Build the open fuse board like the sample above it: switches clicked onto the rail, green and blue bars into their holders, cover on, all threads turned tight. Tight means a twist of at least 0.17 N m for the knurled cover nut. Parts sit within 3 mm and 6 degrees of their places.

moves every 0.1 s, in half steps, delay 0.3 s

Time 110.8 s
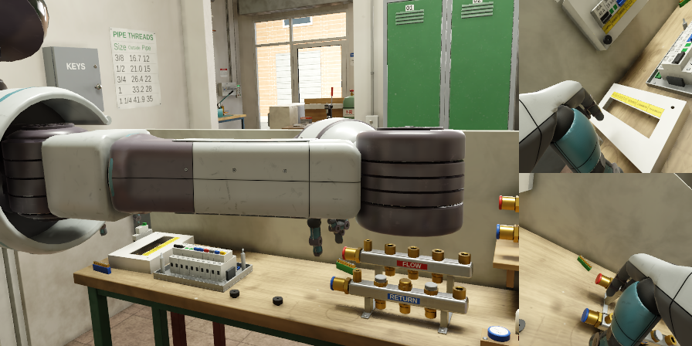C511 R535596512500600500563500578048t521511653i521605655m509554593e542532378 L383610607498599513420506440059t521496653i521388655m509446593e257525555

L487514480506536500500
L487514480506536500500
L487514480506536500500
L487514480506536500500
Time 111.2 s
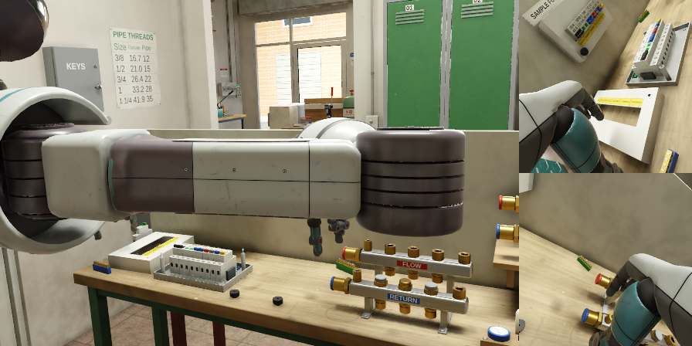C511 R535596512500600500563500578048t521511653i521605655m509554593e542532378 L381613603500598518408507461059t521496653i521388655m509446593e253526551

L487516478506536498500
L487514480506536498500
L487514480506536498500
L487514480506538498500
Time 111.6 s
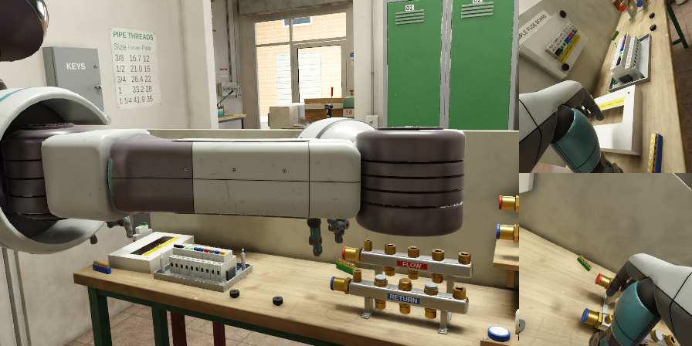C511 R535596512500600500563500578048t521511653i521605655m509554593e542532378 L378616599506597522401509487059t521496653i521388655m509446593e249527548

L487514480504538498500
L487514480504536496500
L487514482506536496500
L485514482506536496500
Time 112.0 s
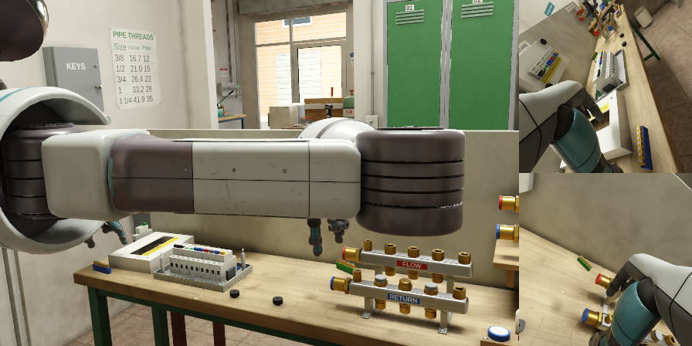C511 R535596512500600500563500578048t521511653i521605655m509554593e542532378 L376619594515596525402511517059t521496653i521388655m509446593e246529546

L487514482504536496500
L490512484504534494500
L491512484504530496500
L492510488502524498500
